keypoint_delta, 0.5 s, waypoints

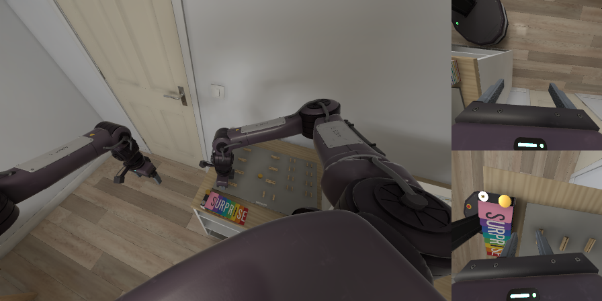R -9 663 322, 0 100 0, 10 0 99, 38. L -349 619 328, 0 100 0, -94 0 34, 96. Base. Head -26 52. Camera 753, 0 79 62, 100 0 0

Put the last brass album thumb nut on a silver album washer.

R579507533542500512457500486 L500500500 B500500500
